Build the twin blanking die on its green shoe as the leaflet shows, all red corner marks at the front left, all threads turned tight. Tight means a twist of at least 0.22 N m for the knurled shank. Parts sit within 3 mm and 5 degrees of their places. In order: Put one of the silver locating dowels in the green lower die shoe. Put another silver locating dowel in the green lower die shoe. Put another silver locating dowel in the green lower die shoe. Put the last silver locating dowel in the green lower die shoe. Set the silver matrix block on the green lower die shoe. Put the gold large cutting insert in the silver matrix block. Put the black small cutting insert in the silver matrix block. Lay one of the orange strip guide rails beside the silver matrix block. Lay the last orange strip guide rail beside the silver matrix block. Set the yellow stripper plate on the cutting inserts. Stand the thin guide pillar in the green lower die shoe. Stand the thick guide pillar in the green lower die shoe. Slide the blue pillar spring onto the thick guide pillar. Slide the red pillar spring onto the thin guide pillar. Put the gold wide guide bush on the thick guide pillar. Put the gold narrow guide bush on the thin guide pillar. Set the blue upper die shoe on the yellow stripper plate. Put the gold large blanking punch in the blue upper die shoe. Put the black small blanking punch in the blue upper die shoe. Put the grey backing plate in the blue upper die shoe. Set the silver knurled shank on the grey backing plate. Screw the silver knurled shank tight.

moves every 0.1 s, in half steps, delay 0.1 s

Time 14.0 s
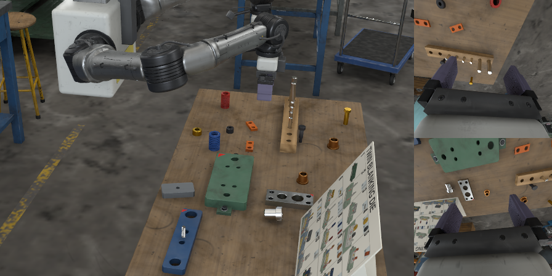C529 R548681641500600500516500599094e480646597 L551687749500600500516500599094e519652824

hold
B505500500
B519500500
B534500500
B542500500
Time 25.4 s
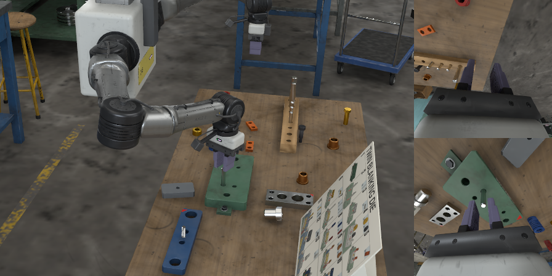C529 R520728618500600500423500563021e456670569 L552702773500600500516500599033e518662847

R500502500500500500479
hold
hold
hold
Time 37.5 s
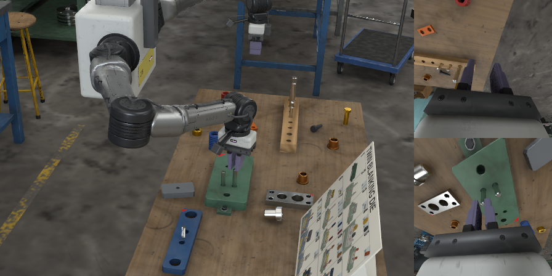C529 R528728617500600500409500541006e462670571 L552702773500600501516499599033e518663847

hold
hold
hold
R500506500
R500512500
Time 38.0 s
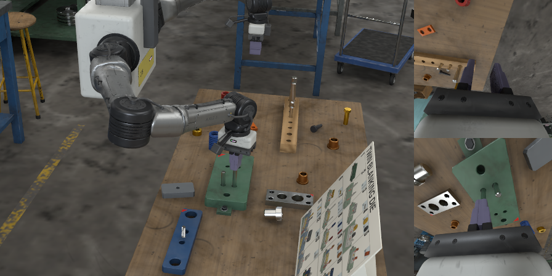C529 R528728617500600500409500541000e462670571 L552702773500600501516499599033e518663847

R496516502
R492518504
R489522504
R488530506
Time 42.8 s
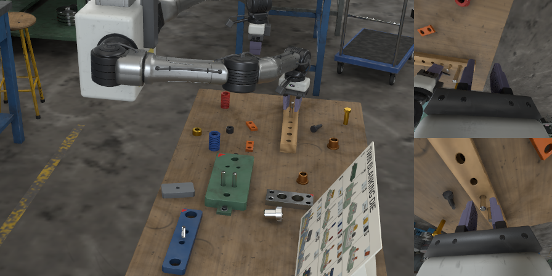C529 R581736725500600500409500541028e531676662 L552702773500600501516499599033e518663847

R501510498
hold
hold
R500500500500500500472
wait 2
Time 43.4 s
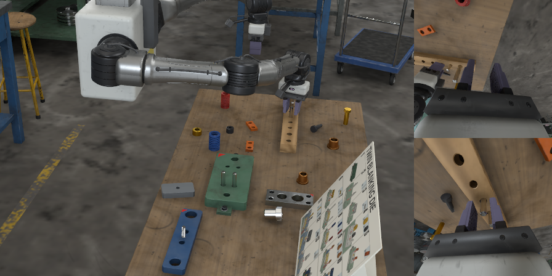C529 R582738725500600500409500541028e531678662 L552702773500600501516499599033e518663847

hold
hold
hold
hold
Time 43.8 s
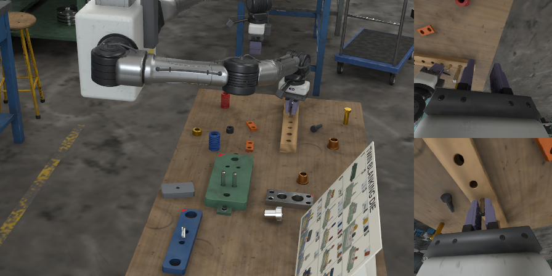C529 R582738725500600500409500541011e531678662 L552702773500600501516499599033e518663847

hold
R500494500
R500480500
R500466500
R500458500
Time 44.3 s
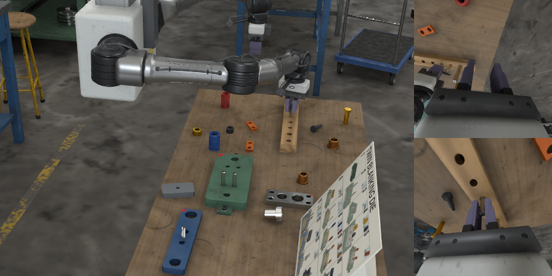C529 R582736725500600500409500541011e531677662 L552702773500600501516499599033e518663847

R490458484e500466472
R468464457
R451474427
R439486413
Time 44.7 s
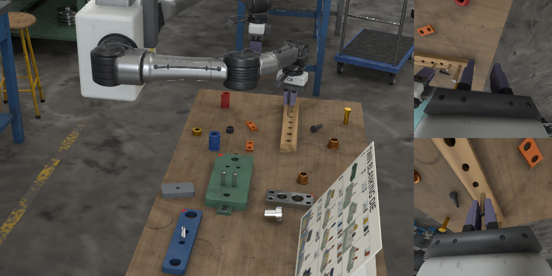C529 R579728721501600500409500541011e531671655 L552702773500600501516499599033e518663847

R436490410
R435494412e470482394
R436496410
R434498409
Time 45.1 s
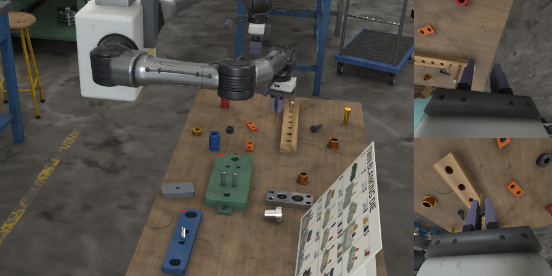C529 R564726701501600500409501541011e526668632 L552702773500600500516500599033e518663847

R434500409
R434500409
R436500410e440492408
R436502410
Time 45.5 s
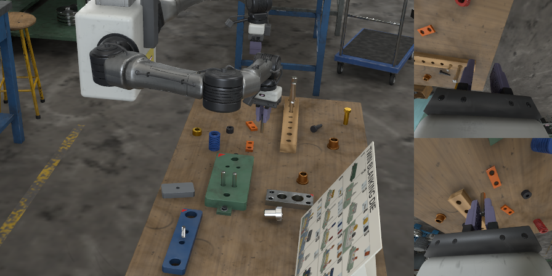C529 R551725682501600500409500541011e517667612 L552702773500600500516500599033e518663847

R434502409
R434504409
R436506410
R438508412e411502426
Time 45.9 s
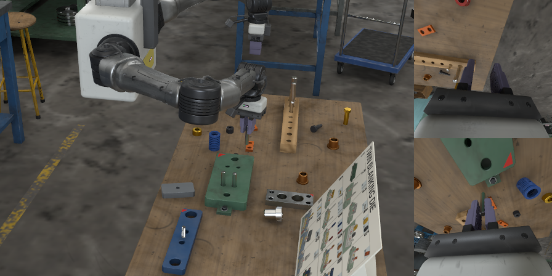C529 R538726663500600500409500541011e502666594 L552702773500600500516500599033e518663847

R443508418e415500440
R450510432
R462512449
R477510468
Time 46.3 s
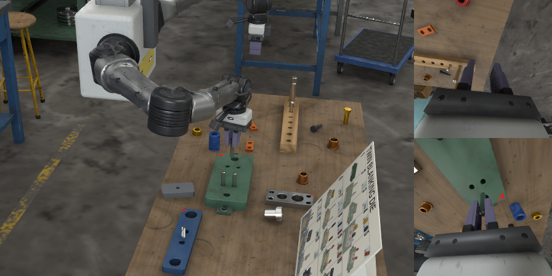C529 R526728647500600500409500541011e484667580 L552702773500600500516500599033e518663847

R490508484
hold
hold
R500500500
hold
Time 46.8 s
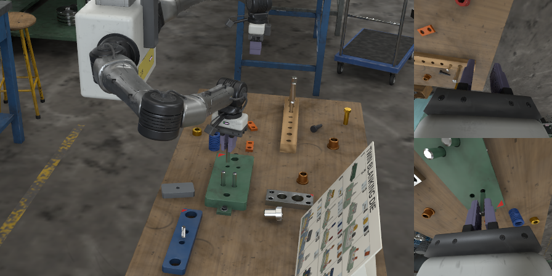C529 R524729644500600500409500541011e479669577 L552702773500600501516500599033e518663847

R500506500
R502516501
R502522501
R500518500
R498514499
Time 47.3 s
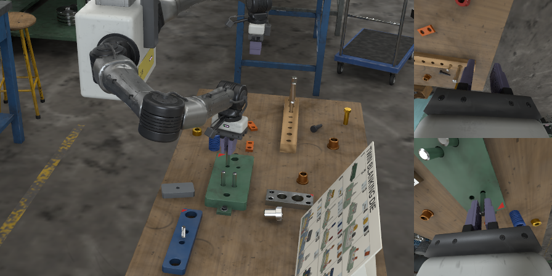C529 R524732644500600500409500541011e479670578 L552702773500600501516499599033e518663847

R494514501
R493514502
R492520501
R494520501
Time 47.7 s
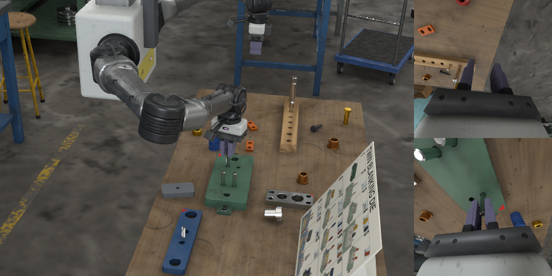C529 R524733644501600500409501541011e479671577 L552702773500600500516500599033e518663847

R500510500499498502500
R501502498499498502510
hold
R501502498
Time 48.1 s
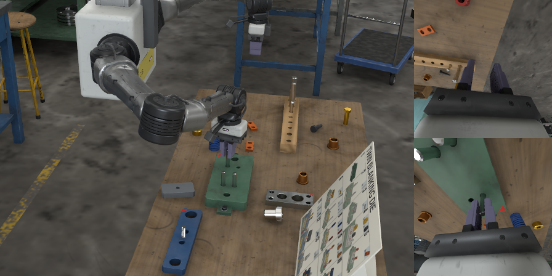C529 R524734644501600500408501540011e479671578 L552702773500600501516499599033e518663847

hold
hold
hold
R500486500
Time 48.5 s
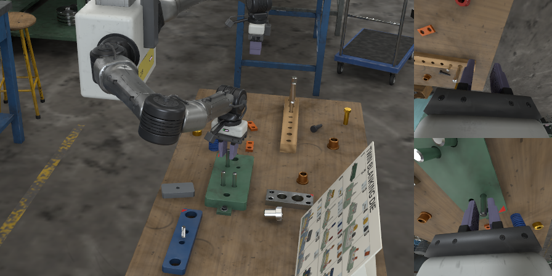C529 R524735644501600500408501540021e479671578 L552702773500600501516500599033e518663847

R500462500
R500456500500500500479
R500476500
hold
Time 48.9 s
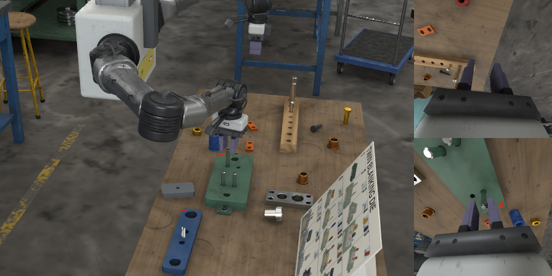C529 R524729644501600500408501540021e479669577 L552702773500600500516500599033e518663847

hold
hold
R500500500
hold
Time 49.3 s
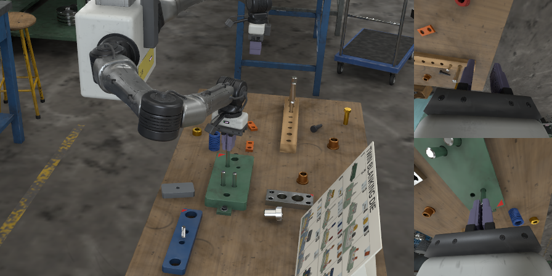C529 R524728644501600500408501540000e479669577 L552702773500600501516499599033e518663847

hold
R500502500
R500508500
R497514500
R493518502
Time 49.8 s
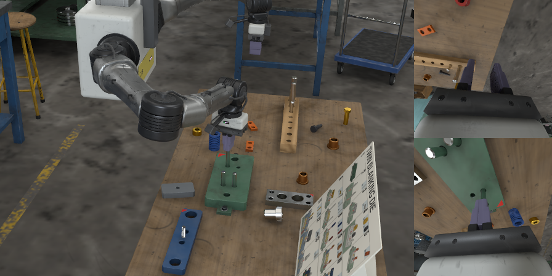C529 R524729644501600500408501540000e479669577 L552702773500600501516500599033e518663847

R488520503e498500499
R485528503e500506500
R486536502
R490542502
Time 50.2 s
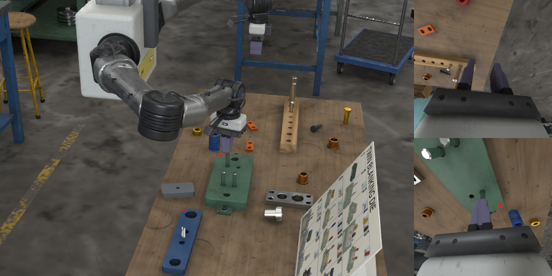C529 R523730644502600500408502540000e479669577 L552702772500600500516500599033e518662847

R488548503
R481552505
R478550505
hold
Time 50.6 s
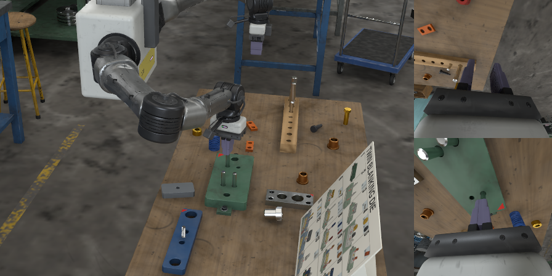C529 R524732644503600500408503540000e478670577 L552702772500600500516500599033e518663847

hold
hold
R473548504
R469552506
hold
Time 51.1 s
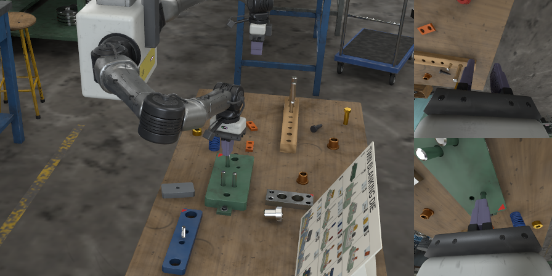C529 R524733644504600500408504540000e478671577 L553702772500600500516500599033e518663847

L491502505499500502500
hold
hold
R483528502 L488502506
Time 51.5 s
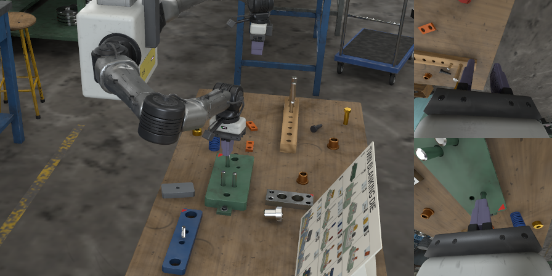C529 R524733644505600500409504540000e478671577 L553702772500600500515500599033e518663847

R494506501
R497496500
R502486504500500503528
R520478523
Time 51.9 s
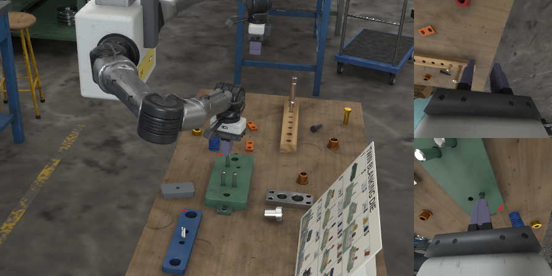C529 R523733644501600500408501540000e479671577 L551702773500600500516500599033e518663847

R537476550e562480537
R550484576
R558488588
R560494592
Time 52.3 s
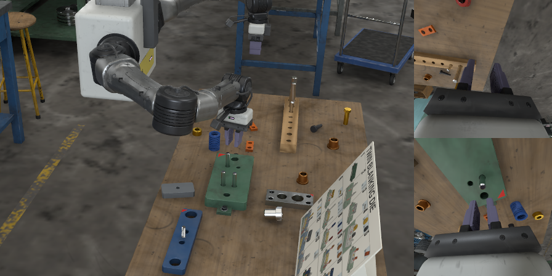C529 R530728653501600500408501540022e490667584 L552702773500600500516500599033e518663847

R560496592
R558498590e579496581
R560498592500500500500e572492583
R561498590
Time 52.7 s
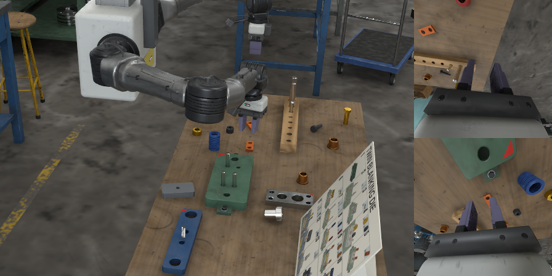C529 R542727673501600500408501540028e508667600 L552702773500600500516500599033e518663847

R560498592
R560500592
R560500592
R561500590
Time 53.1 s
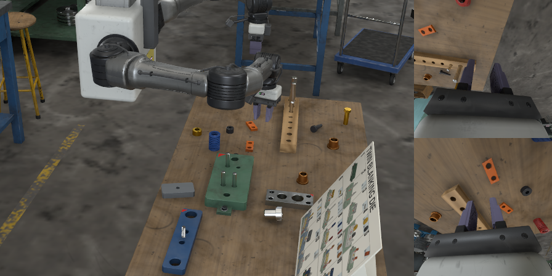C529 R555727692500600499408500540028e521668619 L552702773500600500516500599033e518663847

R560502589e535502597
R560502589
R561500590
R560502592
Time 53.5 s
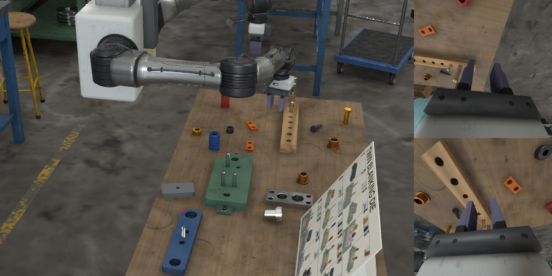C529 R567727711500600499408500540028e529669640 L552702773500600500516500599033e518663847

R560502589
R551504577
R541502558
R527502537
